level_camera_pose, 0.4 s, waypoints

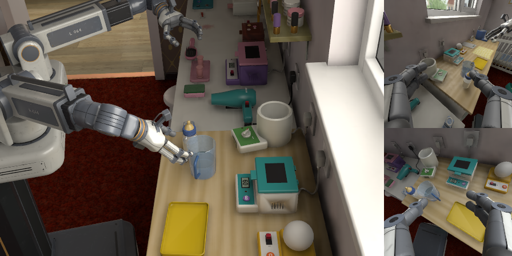R -92 796 993, 58 69 42, 43 18 -88, 74, tips 0 -48 146, 12 43 147, -12 43 147. L -68 743 1528, 53 32 -79, -83 1 -56, 82, tips 0 51 146, 12 -48 147, -12 -48 147. Camera 1930, -4 60 80, 100 7 0
R477699498558569542543518412074t500500500i500500500m500500500 L483686632553532421417501444082t500500500i500500500m500500500

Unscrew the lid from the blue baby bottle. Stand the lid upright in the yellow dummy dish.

R484704514546582534520527406061t500505500i500497500m500497500 L479702620554528420417500444075t500497499i500501500m500501500
